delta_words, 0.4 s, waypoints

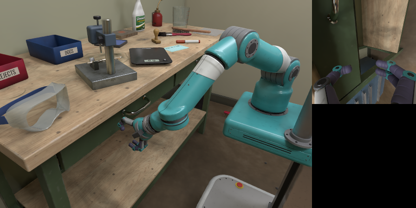R -91 459 563, -63 67 39, 57 74 -35, 45, tips 0 -30 108, 10 29 109, -10 29 110. Camera 502, 1 50 86, 100 -2 0

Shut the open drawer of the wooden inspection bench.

done
